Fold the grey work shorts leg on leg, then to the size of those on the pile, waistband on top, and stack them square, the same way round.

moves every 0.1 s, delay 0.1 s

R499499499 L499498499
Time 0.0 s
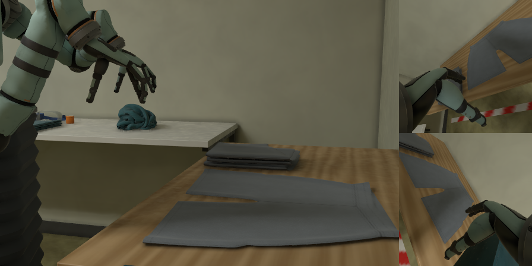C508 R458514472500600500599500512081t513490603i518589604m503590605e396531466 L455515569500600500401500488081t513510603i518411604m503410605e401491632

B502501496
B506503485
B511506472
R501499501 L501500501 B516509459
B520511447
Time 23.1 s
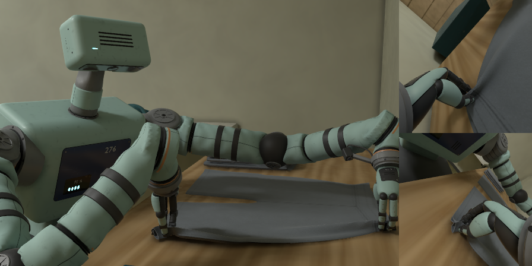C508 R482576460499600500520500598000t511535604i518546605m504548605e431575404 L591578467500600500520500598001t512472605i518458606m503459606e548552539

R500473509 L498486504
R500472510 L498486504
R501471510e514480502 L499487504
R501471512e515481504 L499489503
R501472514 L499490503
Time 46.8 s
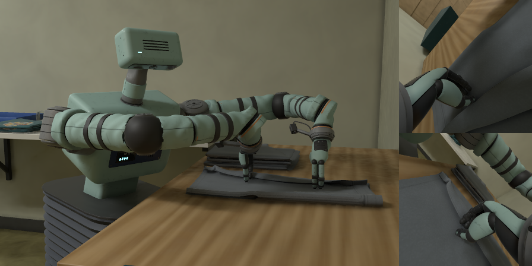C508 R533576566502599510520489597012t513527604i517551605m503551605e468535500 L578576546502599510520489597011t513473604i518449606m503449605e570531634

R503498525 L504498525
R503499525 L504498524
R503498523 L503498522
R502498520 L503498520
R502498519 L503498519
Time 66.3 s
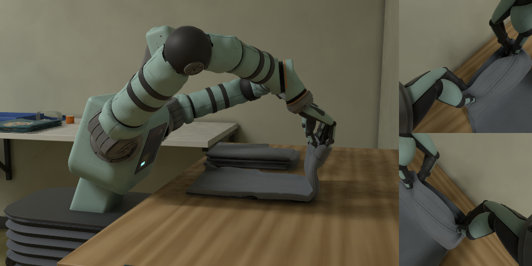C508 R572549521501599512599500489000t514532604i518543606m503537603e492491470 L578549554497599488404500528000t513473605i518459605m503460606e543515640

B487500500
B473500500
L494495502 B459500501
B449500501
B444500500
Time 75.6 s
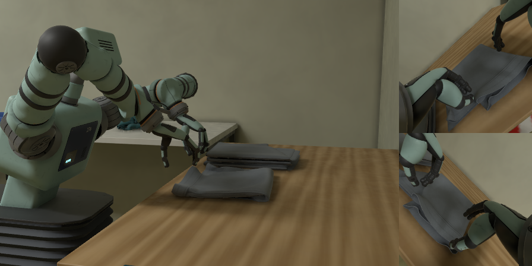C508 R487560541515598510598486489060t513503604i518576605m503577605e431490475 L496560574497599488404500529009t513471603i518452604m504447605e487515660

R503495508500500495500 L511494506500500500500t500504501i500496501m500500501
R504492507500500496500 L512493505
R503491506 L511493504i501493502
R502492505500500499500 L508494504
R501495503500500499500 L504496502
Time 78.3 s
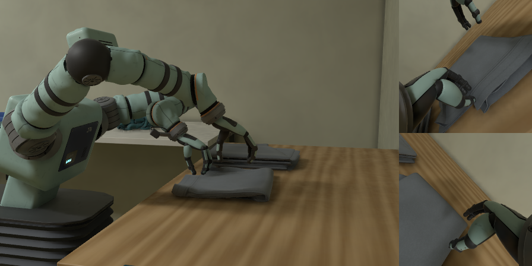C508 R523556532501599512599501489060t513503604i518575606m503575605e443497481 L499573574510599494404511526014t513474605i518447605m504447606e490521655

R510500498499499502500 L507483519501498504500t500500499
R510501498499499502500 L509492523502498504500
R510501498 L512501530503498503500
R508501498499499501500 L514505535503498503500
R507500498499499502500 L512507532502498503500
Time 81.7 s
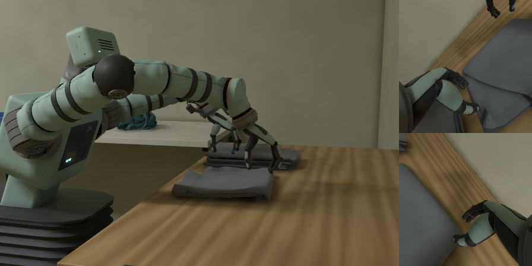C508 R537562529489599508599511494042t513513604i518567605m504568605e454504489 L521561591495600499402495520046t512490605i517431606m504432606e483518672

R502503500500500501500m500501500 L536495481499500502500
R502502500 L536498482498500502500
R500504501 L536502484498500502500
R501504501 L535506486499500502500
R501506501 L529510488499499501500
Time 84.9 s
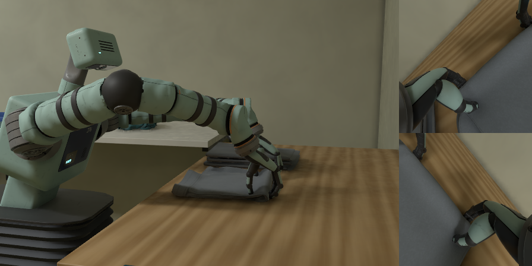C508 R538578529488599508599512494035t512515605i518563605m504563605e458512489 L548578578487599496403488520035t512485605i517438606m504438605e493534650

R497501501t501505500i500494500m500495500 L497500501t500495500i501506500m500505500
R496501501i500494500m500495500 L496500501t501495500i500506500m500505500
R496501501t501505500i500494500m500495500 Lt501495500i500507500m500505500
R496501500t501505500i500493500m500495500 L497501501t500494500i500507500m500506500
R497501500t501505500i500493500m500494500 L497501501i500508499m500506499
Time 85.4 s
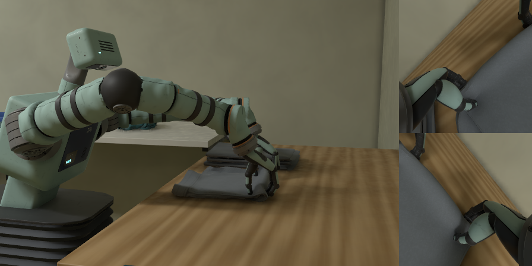C508 R537578530488599508599512494025t512518605i518556606m504556606e458511489 L547578578487599496403488520024t512481605i518445606m504444606e493534650

R497501501t500506500i500492500m500494500 L497501501t500493499i500509499m500506499e499499500
R496501501t500506500i500492499m500494500 L497501501t500497499i500509499m500506499
Rt501507500i500490499m500493499 L496501502i499503499m500506500
R496502500t501502500m500492499 L496501502m500506500
R496502500t501506499i499494498m500496498 L497501501t500498500m500506500
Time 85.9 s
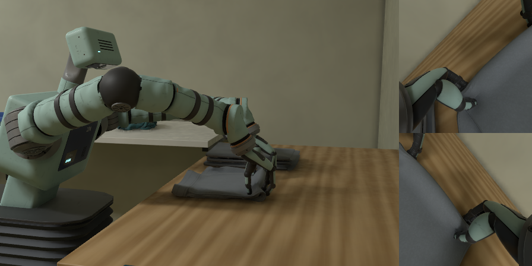C508 R536577530488599508599512494017t512520606i518550607m504551607e457510489 L546578579487599496403488520017t513480605i518450606m504451606e493532651

Rt501521494i498485494m500492496 Li500502499m500507499
Rt503534487i498478489m500488494 Lm500508499
Rt505540480i498473485m501485493 Lt500491498i500506498m500505497
Rm501489494 Lt502476493i499515495m500509495
Rt504534482i498477487 Lt504465485i499522490m500512492
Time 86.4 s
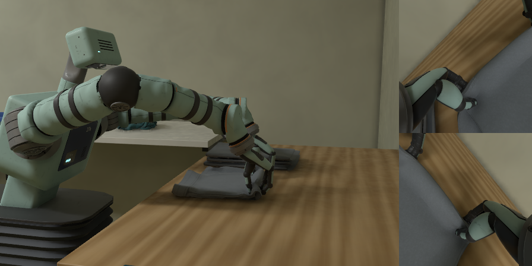C508 R535577530488599508599512494003t514527604i517543605m506544604e457510488 L545578579487599496403488520012t513479605i518453605m504456606e492532652

Rt504534482m498491495 Lt504464482i499522488m501513492
Rt504535482i497476487m499490495
Rt504535481m500489494 Lm499512493
Ri497475486 Lt504465482i499521488m501513493
Rt504536480m502489494 Li499522488
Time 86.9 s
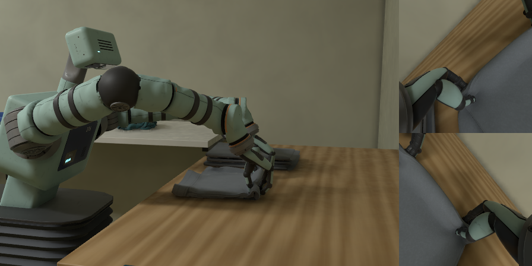C508 R535577530488599508599512494002t514528604i518542605m502543604e457510488 L545577579487599496403488520004t514474604i517456604m503458605e492532652

Ri497475485 Lt504465482i499523488m502514493
Rt504537480 Lt504464482
Rm502489494 Lt504464481m501514492
Lt504463481i498524487m502514492
Lm502515492
R499500499 L499499501
R498495499 L498495501t504462480i498524486
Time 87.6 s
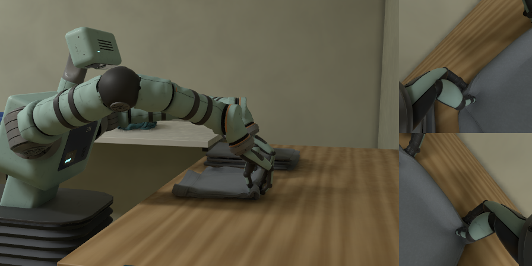C508 R535577530488599508599512494002t514527604i518542605m504543604e457510488 L545577579487599496403488520004t514475604i517457605m503459606e492532652

R497489500 L497489501t504461480m502515491
R495482500m500488494 L495482502
R492478501 L492477502i498524487
R490476502i497474485 L490475503
R487475502e493487500 L488476503
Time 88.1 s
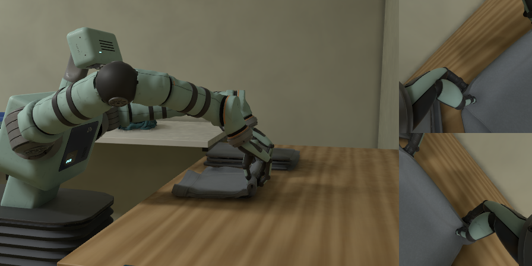C508 R534571530488599508599512494002t513528604i518542605m505542605e455507487 L544571579487599496403488520004t514475605i517458605m503459606e492528653

R485476502t505537480 L486477503t504460479i497524486
R484477503t505538479m499488493 L484477503
R483478503i496474485 L483478503
R482479503t505539479 L482479504
R481480504i496474484m501488493 L481480504
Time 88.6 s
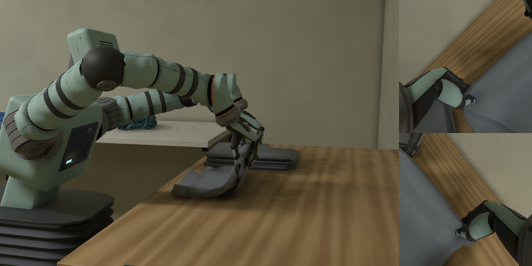C508 R526559532489599508599512494002t513527605i518541605m504542605e448499485 L536559581487599496403488520004t514476605i518459605m503460606e490521657

R481482503 L481482504
R482484503t505540478 L482484504
R485486503 L485487503
R488490502 L489490502
R492494501 L492493502
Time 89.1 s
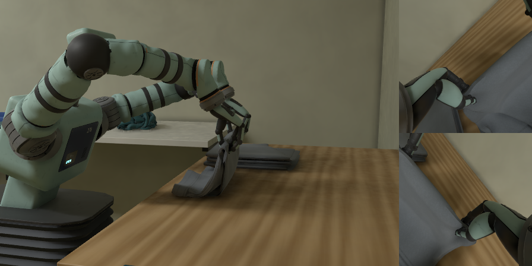C508 R517550534489599508599512494002t513526605i518541605m503541605e442493483 L527550583487599496403488520004t514476605i518459605m503459606e487515660

R496497501
hold
hold
hold
hold
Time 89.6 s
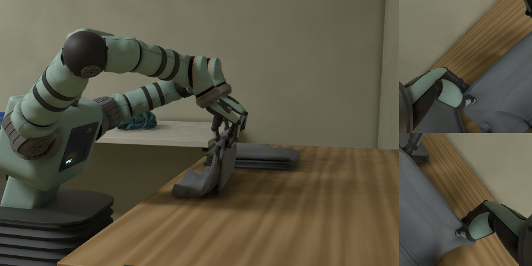C508 R515549534488599508599512494002t513527605i518541605m503541605e441492482 L525548583487599496403488520004t514476605i518459605m503459606e486514661

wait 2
R499496500 L499496500
R498490500500500499500e502497501 L498491500e498492498
R497484500e501493500 L497484501500500499500e495485499
R496478500e501488501 L496478501e493480498
R497476500e501485503 L496476500e492477497
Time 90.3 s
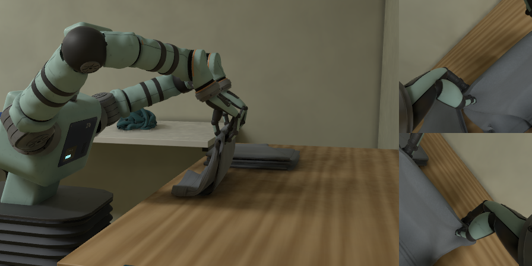C508 R515544534489599508599511494002t513527605i518541605m503541605e440490482 L525543583488599496403489520004t514476605i518459605m503459606e485510661

R498472500500500499500e499483504 L498472501e492474496
R499473500e500486504 L500473501e493478496
R500479500e501487504 L500478500e494482496
R500479500e500485504 L500478500499500499500e494480496
R499477500e499483505 L499478500e493479496
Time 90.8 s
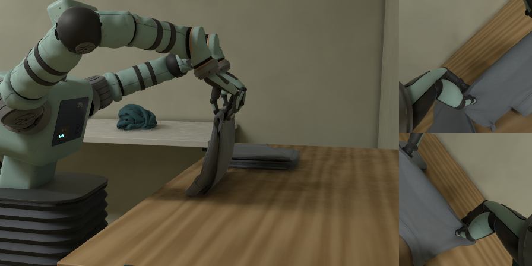C508 R514530534490599508599511494002t513527605i518541605m503541605e438480483 L524530583488599496403489520004t514476605i518459605m503459606e480496659

R497477500e499484505 L498478501e494480495
R498480500e500486505 L498480501e495482495
R499482500e501487505 L499481500e495483494
R500479500e500486505 L500479500e495482494
R499479500e500486505 L500479501e495482494
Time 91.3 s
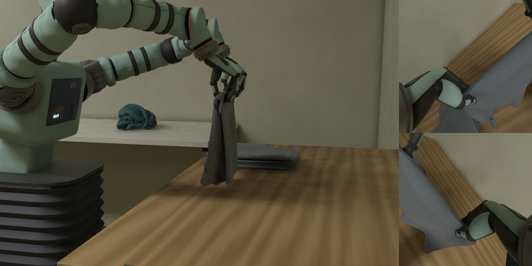C508 R514519534490599508599511494002t513527605i518541605m503541605e437471485 L524519583488599495403489520004t514475605i518459605m503459606e476484658

R498479500e500487505 L499479501e495483494
R499482500e501489505 L499482501500500500500e496485494
R499484500e501490504 L499484500e497487494
R500481499e501488505 L499482500e496485493
R499480500500500500500e501488505 L499481501e496484494
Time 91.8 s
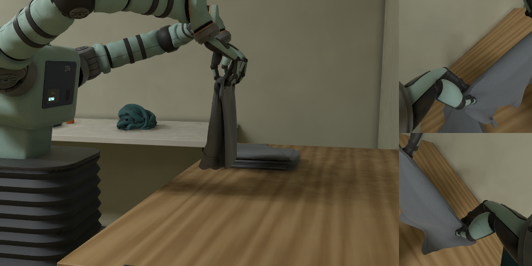C508 R515509534490599508599511494002t513527605i518541605m503541605e435463487 L525509583488599495403489520004t514475605i518459605m503459606e473474656

R499481500e502490505 L499480500500500500500e496483494
R499483500e502491504 L499482500e496486493
R499487500500500501500e502493504 L499487500e498488494
Re503499503 L500493500500500501500e499495494
R500498500
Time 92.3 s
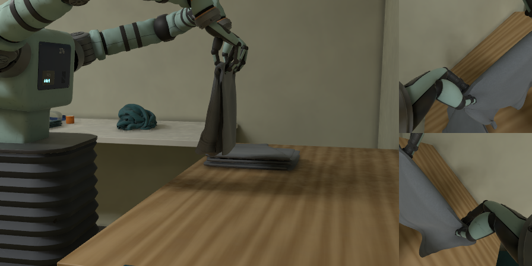C508 R515501534488599508599512494002t513527605i518541605m503541605e435456489 L525501583487599495403488520004t514475605i518459605m503459606e471465655

hold
hold
hold
hold
hold
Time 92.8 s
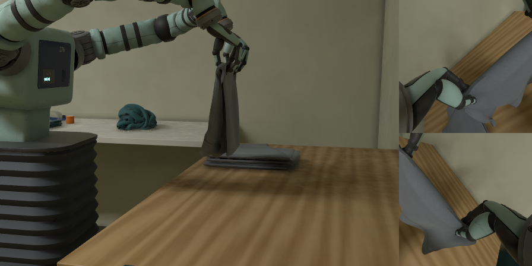C508 R515501534488599508599512494002t513527605i518541605m503541605e436457489 L525501583486599495403488520004t514475605i518459605m503459606e471465654

hold
hold
hold
hold
hold
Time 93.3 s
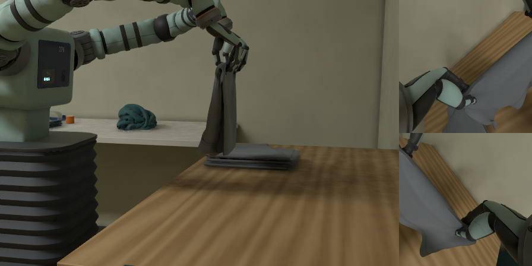C508 R515501534488599508599512494002t513527605i518541605m503541605e436457489 L525501583486599495403488520004t514475605i518459605m503459606e471465654

hold
hold
hold
hold
hold
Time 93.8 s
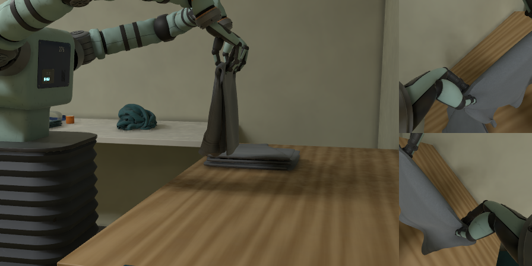C508 R515501534488599508599512494002t513527605i518541605m503541605e435457489 L525501583486599495403488520004t514475605i518459605m503459606e471465654

hold
hold
hold
hold
hold
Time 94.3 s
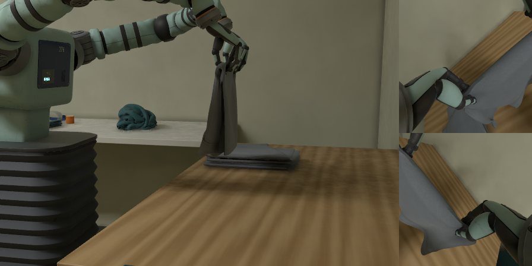C508 R515501534488599508599512494002t513527605i518541605m503541605e435457489 L525501583486599495403488520004t514475605i518459605m503459606e471465654

hold
hold
hold
hold
hold
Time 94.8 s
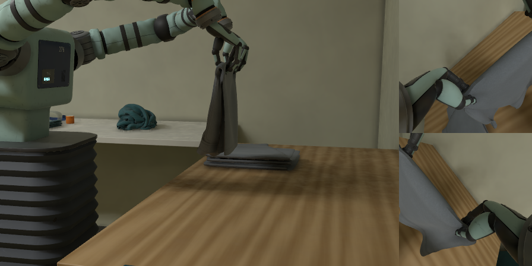C508 R515501534488599508599512494002t513527605i518541605m503541605e435457489 L525501583486599495403488520004t514475605i518459605m503459606e471465654

hold
hold
hold
hold
hold
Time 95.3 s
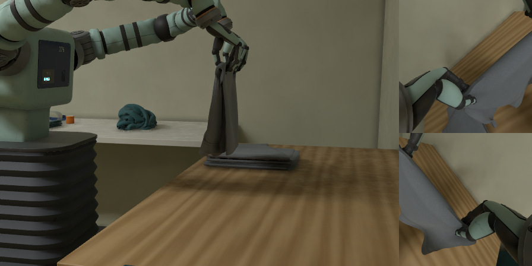C508 R515501534488599508599512494002t513527605i518541605m503541605e435457489 L525501583486599495403488520004t514475605i518459605m503459606e471465654

hold
hold
hold
hold
hold
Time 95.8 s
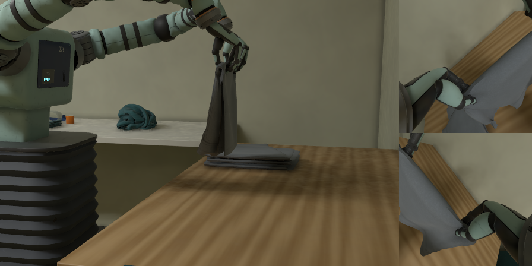C508 R515501534488599508599512494002t513527605i518541605m503541605e435457489 L525501583486599495403488520004t514475605i518459605m503459606e471465654

hold
hold
hold
hold
hold
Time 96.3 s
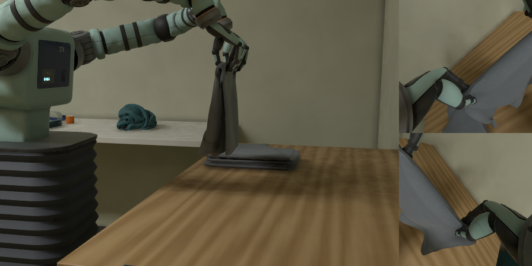C508 R515501534488599508599512494002t513527605i518541605m503541605e435457489 L525501583486599495403488520004t514475605i518459605m503459606e471465654

B500502499
B500507495
B500514490
B501522484
B501530479
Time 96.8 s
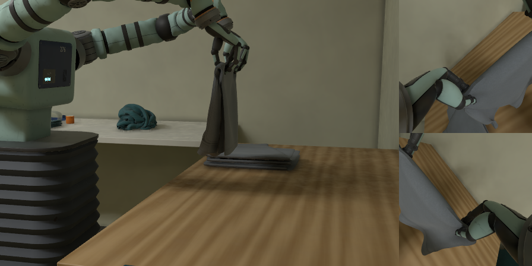C508 R515501534489599509599512492002t513527605i518541605m503541605e435457491 L526501583486599496403488523004t514475605i518459605m503459606e472465656

B502538474
B502544470
B503549466
B503554462
Lt504459479 B504559458
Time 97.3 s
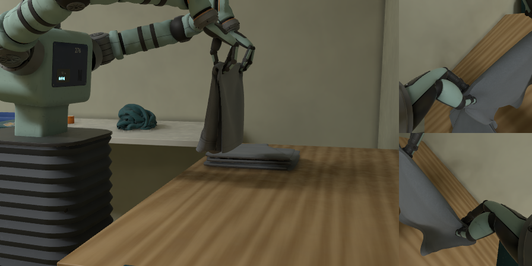C508 R514501542490599509597512481002t513527605i518541605m503541605e430457506 L531501589486599497407488533004t514475605i518459605m503460606e485465666

B504564456
B504566454
B505568452
B505570452
B504570451
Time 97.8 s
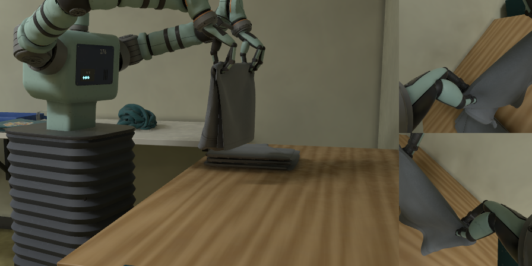C508 R515501552491599511593512464002t512527605i518541605m503541605e426457531 L539501596486599500414488549004t514475605i518459605m503460606e507465679

B505569451
B505568453
B504566454
B504562456
B504559459
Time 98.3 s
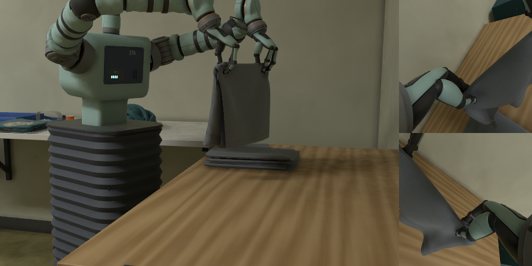C508 R518501563493599512584512448002t512527605i518541605m503541605e426457558 L550501601486599502424488564004t515475605i518459605m503460606e533465689

B503554462
B503548466
B502542471
L497498499 B502536475
B501529480
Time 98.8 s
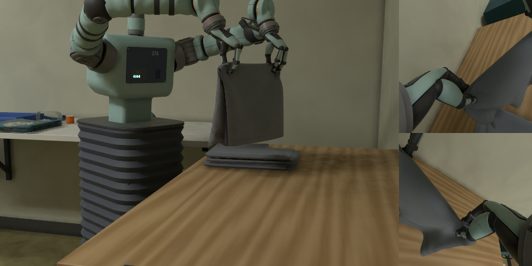C508 R521501570495599513577512437002t512527605i518541605m503541605e429457579 L558501604486599504434488574003t515475605i518459605m503460606e554465693

B501522485
B501514490
B500506495
hold
hold
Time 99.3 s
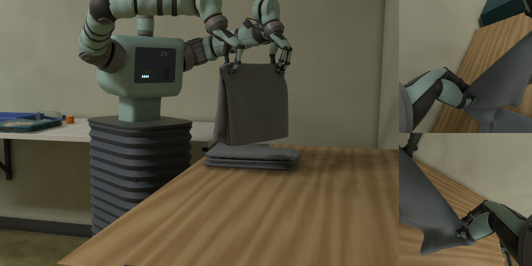C508 R523501572496599513574512434002t512527605i518541605m503541605e431457586 L561501605486599505437488576003t515475605i518459605m503460606e562465694

hold
hold
hold
hold
hold
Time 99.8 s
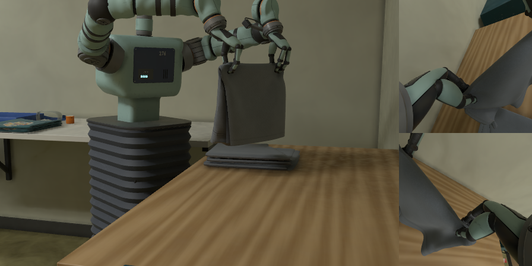C508 R522501572496599513574512434002t512527605i518541605m503541605e431457586 L560501604486599505437488576003t515475605i518459605m503460606e562465694

hold
hold
hold
hold
hold
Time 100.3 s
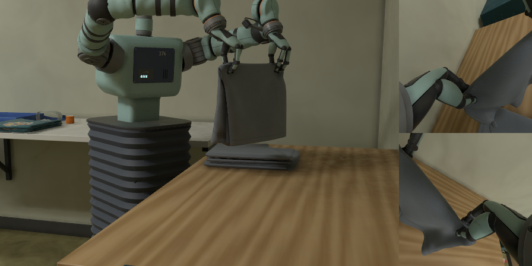C508 R522501572496599513574512434002t512527605i518541605m503541605e431457586 L560501604487599505437488576003t515475605i518459605m503460606e562465694

hold
hold
hold
hold
Re503514496
